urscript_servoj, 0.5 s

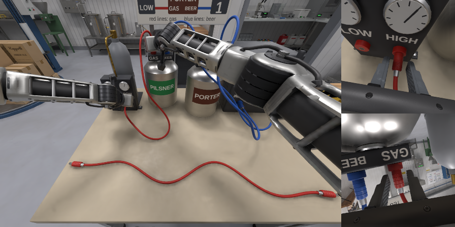R joints 93 -5 -83 38 -128 32 37, 745 87 299, 86 39 -33, -41 91 0, 32. L joints 102 40 -125 96 -137 48 -98, 608 224 82, 71 6 -70, -1 -100 -9, 32. Torso joints 328. Base. Head 1 42. Camera 124 1 449, 75 1 -67, 1 -100 0
servoj([1.6206, -0.0913, -1.4539, 0.6616, -2.2425, 0.5515, 0.6527]) # right
rq_move(180) # right
servoj([1.7784, 0.6960, -2.1813, 1.6811, -2.3937, 0.8292, -1.7095]) # left
rq_move(180) # left
set_torso([0.328])
set_base([0.000, 0.000, 0.0000])
set_head([0.0108, 0.7289])

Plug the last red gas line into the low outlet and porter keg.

servoj([1.6358, 0.0621, -1.4604, 0.9630, -2.3428, 0.6655, 0.8123]) # right
servoj([1.8305, 0.7377, -2.1756, 1.7758, -2.3784, 0.8910, -1.7035]) # left
set_base([0.000, 0.000, -0.0003])
set_head([0.0088, 0.7278])
